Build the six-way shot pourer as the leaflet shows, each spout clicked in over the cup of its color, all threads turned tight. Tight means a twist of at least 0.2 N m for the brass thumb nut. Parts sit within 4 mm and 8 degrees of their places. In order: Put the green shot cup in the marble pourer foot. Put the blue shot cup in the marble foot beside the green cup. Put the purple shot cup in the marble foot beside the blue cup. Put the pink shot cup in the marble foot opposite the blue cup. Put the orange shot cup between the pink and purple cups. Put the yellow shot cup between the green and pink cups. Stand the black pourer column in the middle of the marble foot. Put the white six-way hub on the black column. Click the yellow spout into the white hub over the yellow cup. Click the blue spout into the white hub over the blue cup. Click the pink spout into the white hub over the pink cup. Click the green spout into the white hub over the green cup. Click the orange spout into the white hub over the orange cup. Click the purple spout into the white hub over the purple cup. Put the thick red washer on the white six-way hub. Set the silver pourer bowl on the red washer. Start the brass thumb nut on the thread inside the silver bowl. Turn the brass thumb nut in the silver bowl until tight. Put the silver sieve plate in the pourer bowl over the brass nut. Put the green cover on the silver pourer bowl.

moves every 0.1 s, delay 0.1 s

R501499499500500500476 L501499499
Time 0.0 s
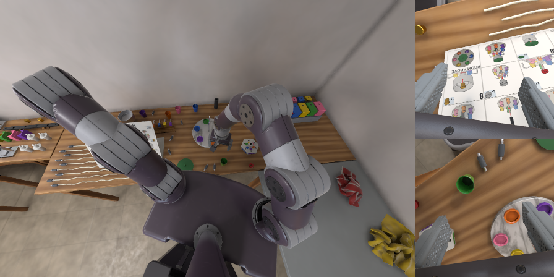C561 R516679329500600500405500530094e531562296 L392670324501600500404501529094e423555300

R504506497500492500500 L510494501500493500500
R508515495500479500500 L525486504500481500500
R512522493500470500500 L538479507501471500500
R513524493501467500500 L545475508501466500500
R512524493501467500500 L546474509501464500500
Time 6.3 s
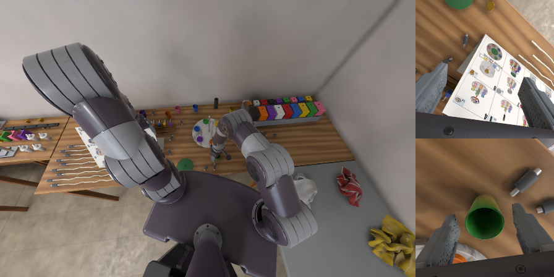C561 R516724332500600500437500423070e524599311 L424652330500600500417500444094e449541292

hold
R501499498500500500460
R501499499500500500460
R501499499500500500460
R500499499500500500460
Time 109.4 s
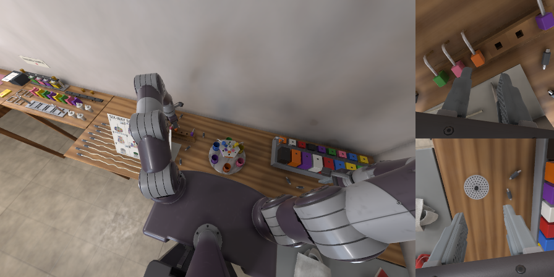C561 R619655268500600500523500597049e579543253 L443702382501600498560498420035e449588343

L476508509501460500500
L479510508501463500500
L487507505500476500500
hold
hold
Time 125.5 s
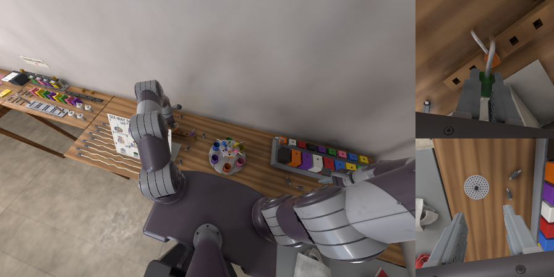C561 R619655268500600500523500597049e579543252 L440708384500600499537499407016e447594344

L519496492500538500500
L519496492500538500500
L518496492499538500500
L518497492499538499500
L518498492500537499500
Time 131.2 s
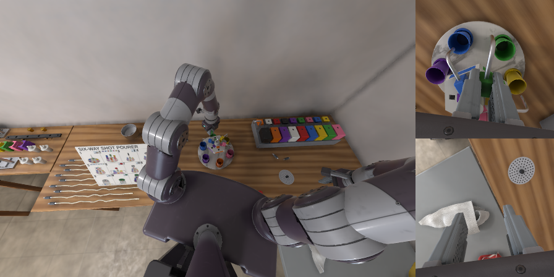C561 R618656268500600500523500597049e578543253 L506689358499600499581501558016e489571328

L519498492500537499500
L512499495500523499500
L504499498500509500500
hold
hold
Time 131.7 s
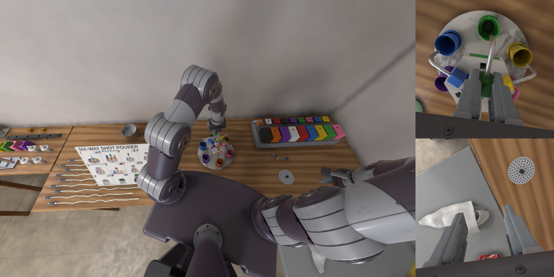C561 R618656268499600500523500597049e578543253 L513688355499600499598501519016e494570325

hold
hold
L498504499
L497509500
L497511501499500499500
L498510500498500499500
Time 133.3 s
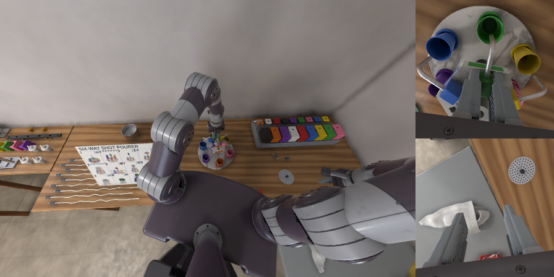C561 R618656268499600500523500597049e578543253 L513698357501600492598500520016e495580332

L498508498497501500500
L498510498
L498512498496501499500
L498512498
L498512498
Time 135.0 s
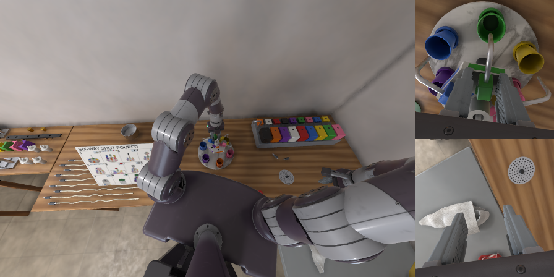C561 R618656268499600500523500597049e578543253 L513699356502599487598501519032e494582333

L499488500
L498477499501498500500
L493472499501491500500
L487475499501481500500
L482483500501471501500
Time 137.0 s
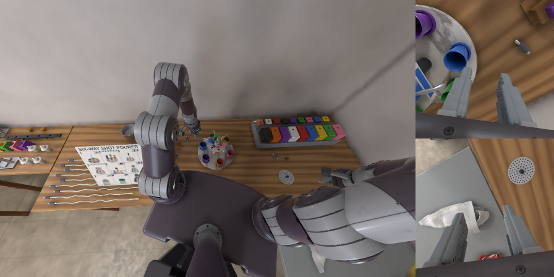C561 R618656268499600500523500597049e578543253 L478696358503600502426501568035e473572334

L479510500501460499500
L480510500501460500500
L480511499501461500500
L481511500501463500500
L488507500501477500500
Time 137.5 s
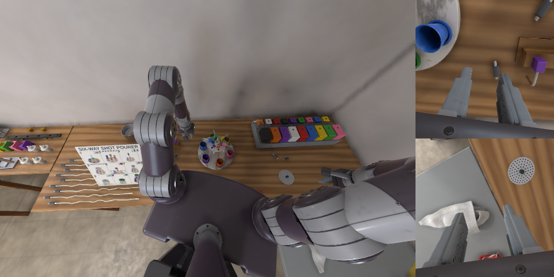C561 R619656268499600500523500597049e579543253 L468702359501600504400501502035e467577337

L495502499501491500500
hold
hold
hold
hold
B499503500
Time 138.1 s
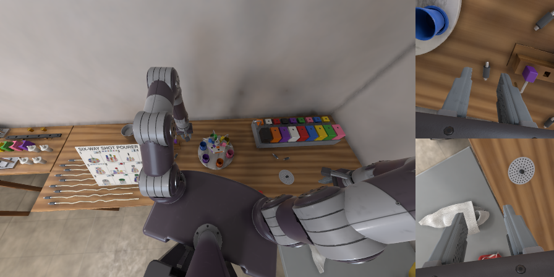C561 R619656268500600500523500597049e578543253 L466703359500600505401501488035e465578338

B495512499
L499499499 B491520497
B491520497
hold
hold
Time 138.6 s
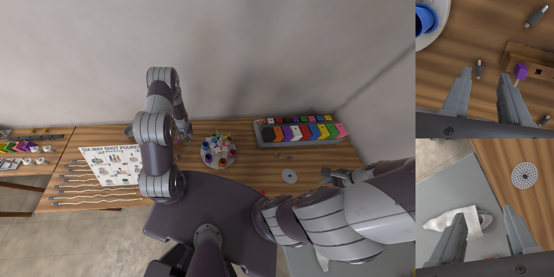C561 R618655268500600500523500597049e578543252 L466703359500600506401501488035e464578338

hold
hold
hold
hold
hold
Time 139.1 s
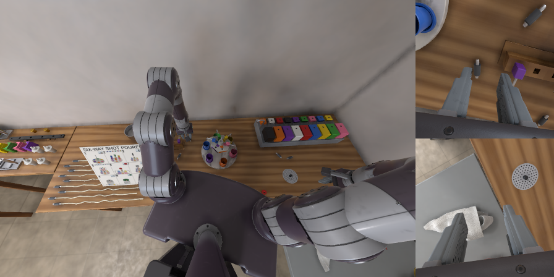C561 R618656268499600500523500597049e577543252 L466703359499600505401500488035e463578338

hold
hold
hold
L492499499500485500500
L482499499499469500500
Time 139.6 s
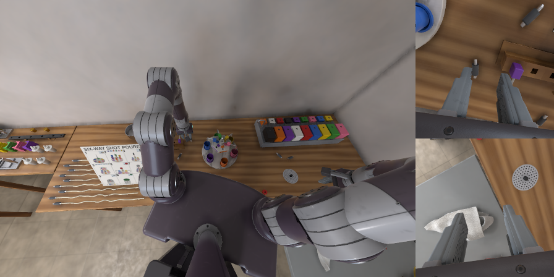C561 R619656268500600500523500597049e579543253 L466703359500600505401501488035e465578338

L477500499499462500500
L478500500500461500500
L479499500500462499500
L479499499499462499500
L479499500499462500500
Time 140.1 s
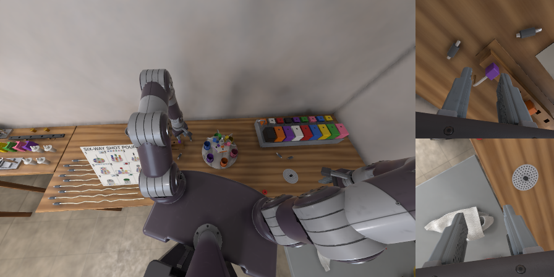C561 R619655268500600500523500597049e579543253 L457704359498600503427500431035e459579337

L479499500500462500500
L479499499500462500500
L479500499500462499500
L479500499500461499500
L479500499500462499500
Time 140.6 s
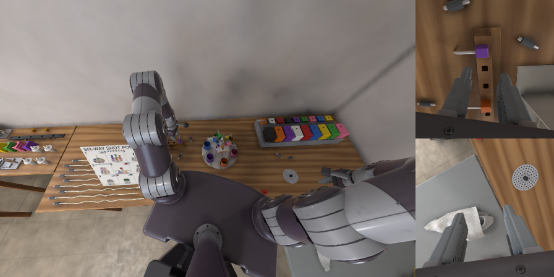C561 R619656268500600500523500597049e579543253 L446704360497600500488500401035e451580336

L480500500500462500500
L480500499500462500500
L479500499500462500500
L479500499501462500500
L480501500501462500500
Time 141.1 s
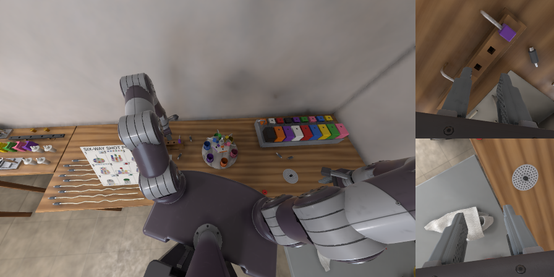C561 R619656268500600500523500597049e579543253 L435704360499600498555499416035e443582335

L480501500501462500500
L480501500501462500500
L480502500501462500500
L481504499501462500500
L483505500501465500500
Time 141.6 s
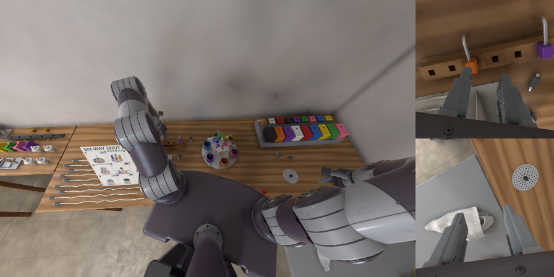C561 R619656268500600500523500597049e579543253 L425705361500600499596499472035e436585333

L490504499500478500500
L496501499500491500500
hold
L501499499
hold
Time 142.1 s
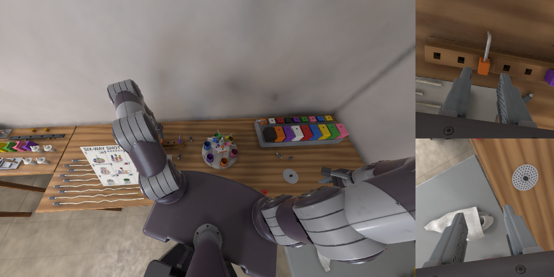C561 R619655268500600500523500597049e579543253 L420707361501600499600499506035e433587333

hold
hold
L501499499
hold
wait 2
L499512498
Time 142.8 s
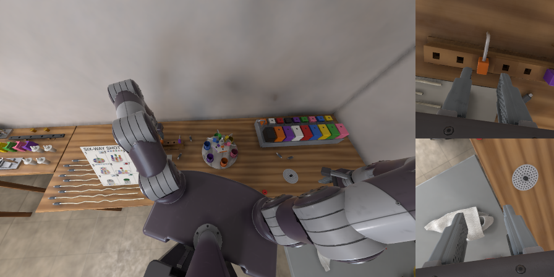C561 R619655268500600500523500597049e579543253 L421707361501600499600499505035e433587333

L498525497
L498530497
L499526499
L500521499
L501515499
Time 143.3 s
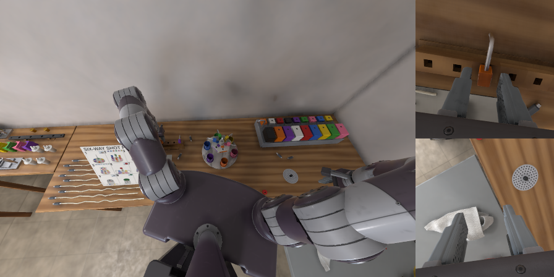C561 R619655268500600500523500597049e579543253 L420718360501600499600499505035e431596335

L500507499
L500501499
L500499499
L501499499500500500465
hold
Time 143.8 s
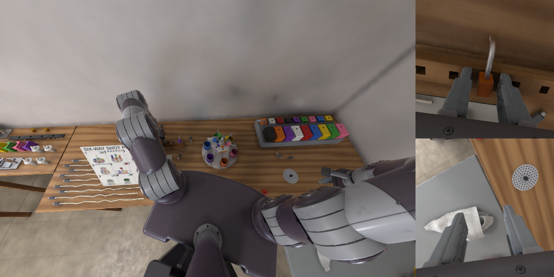C561 R619656268500600500523500597049e579543253 L420722360501600499600499505035e431600336

L500499499
hold
hold
hold
L503489498
L508479498501501500500
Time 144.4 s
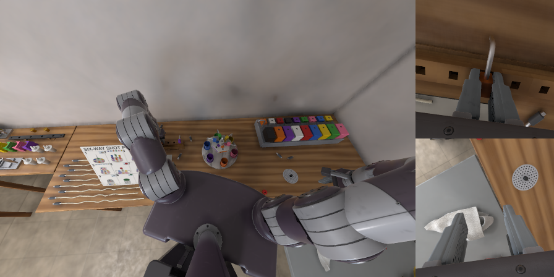C561 R619655268500600500523500597049e579543253 L420722360501600499600499505016e431600336

L518472497501505500500
L529471495500512500500
L541474493499522500500
L548480491499531500500
L550486491500534500500
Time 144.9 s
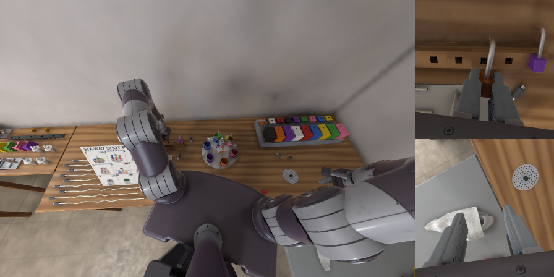C561 R619655268500600500523500597049e579543253 L434709358500600500598500482016e439587335

L547490492500532499500
L541493493499528499500
L534495494499524499500
L520498496500514499500
hold
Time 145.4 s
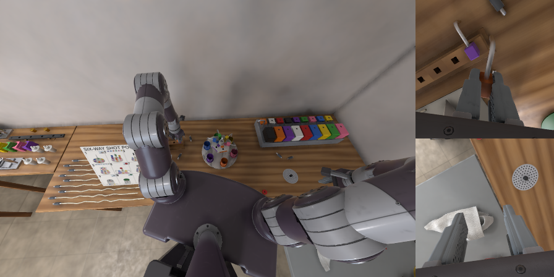C561 R619656268500600500523500597049e578543253 L455705354500600499578500437016e455580335

hold
hold
hold
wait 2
L499499500
hold
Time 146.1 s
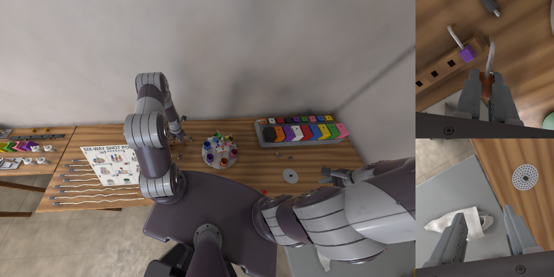C561 R619656268500600500523500597049e579543253 L455705354500600499577499436016e456580335

hold
hold
B499504500
B495514500
B489529499
B484542499
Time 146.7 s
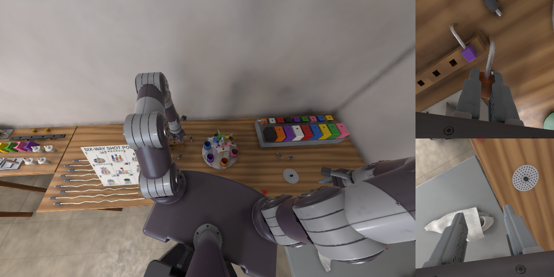C561 R618656268499600500523500597049e576543253 L454705354500600499577500436016e454580334

B481551498
B481554498
B481552498
B484543499
B489531499
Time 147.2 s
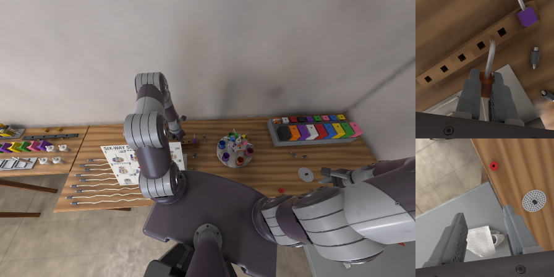C561 R619655268500600500523500597049e581543253 L456705354501600500577499436016e458580335

B495516500
hold
hold
hold
hold
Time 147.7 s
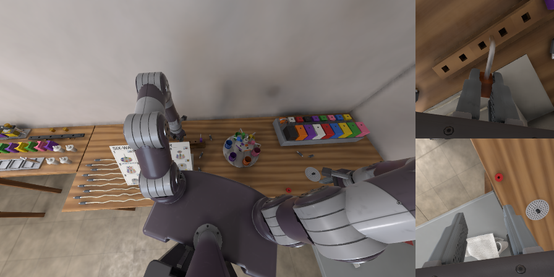C561 R619656268500600500523500597049e579543253 L456705354500600500577500436016e457580334

hold
hold
hold
hold
L514488497500510500500
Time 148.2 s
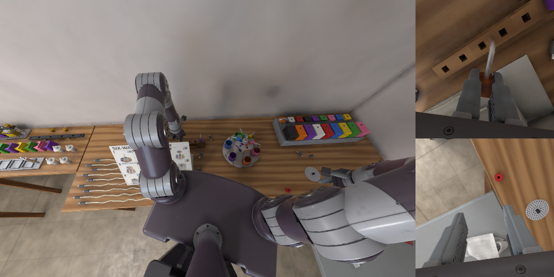C561 R619655268500600500523500597049e579543253 L455705354500600499577499436016e457580335

L528477495500520500500
L538471493500526500500
L543471492500528500500
L546472491500530500500
L548474491499530499500
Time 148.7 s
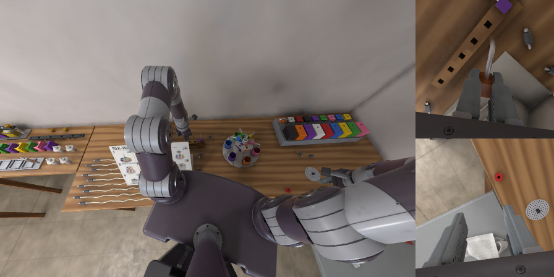C561 R619656268500600500523500597049e579543253 L469695352499600500551500414016e467571329

L550478491499530499500
L551481491499530499500
L552485491499530499500
L553489491500530499500
L554494491500530499500
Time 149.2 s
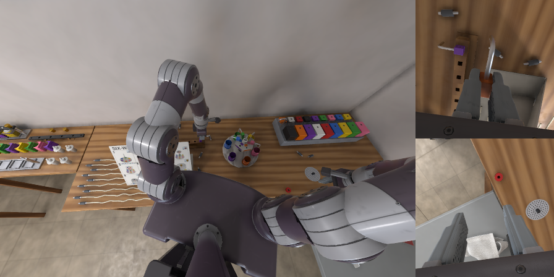C561 R618656268500600500523500597049e578543253 L495684347499600500500500400016e483563320

L555496491500531499500
L554498491499531499500
L554499491499530499500
L553499490500530499500
L554498490500530499500
